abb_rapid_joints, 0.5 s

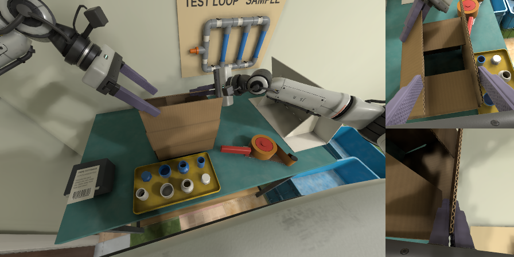R joints 63 58 -69 105 -100 29 -69, 604 -136 1012, 62 64 -45, 59 0 81, 4. L joints 90 36 -74 92 -68 75 -33, 489 21 1086, 0 -62 -79, -100 0 0, 100. Torso joints 373. Base. Head -14 50. Camera 144 -19 1337, 62 -16 -77, -24 -97 0
T_ROB_R: MoveAbsJ [63.4,58.1,-68.5,104.8,-100.3,29.0,-68.8], vmax, fine, tool0;
T_ROB_R: g_MoveTo 3.8;
T_ROB_L: MoveAbsJ [90.2,35.9,-73.5,91.9,-68.5,74.5,-33.4], vmax, fine, tool0;
T_ROB_L: g_MoveTo 99.8;
Set_torso [372.5];
Set_base [0.0,0.0,0.0];
Set_head [-14.0,50.1];

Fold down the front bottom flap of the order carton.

T_ROB_R: MoveAbsJ [63.1,58.3,-68.8,104.7,-99.9,28.3,-69.8], vmax, fine, tool0;
T_ROB_R: g_MoveTo 21.9;
T_ROB_L: MoveAbsJ [86.9,33.0,-74.5,84.6,-70.2,73.4,-39.5], vmax, fine, tool0;
T_ROB_L: g_MoveTo 99.4;
Set_base [-0.1,0.0,0.0];
